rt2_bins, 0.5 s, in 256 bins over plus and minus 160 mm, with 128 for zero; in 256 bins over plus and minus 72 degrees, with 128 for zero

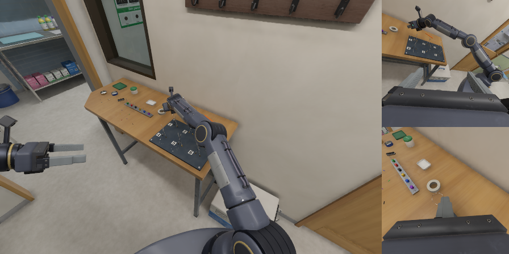R 852 -101 951, 71 5 -70, 7 -100 0, 0. L 405 230 1181, 20 -87 -45, -80 -41 44, 110. Camera 53 -21 1558, 69 -19 -70, -26 -97 0

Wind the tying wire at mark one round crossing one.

0 85 179 127 107 137 111 254 128 129 128 128 128 128 0
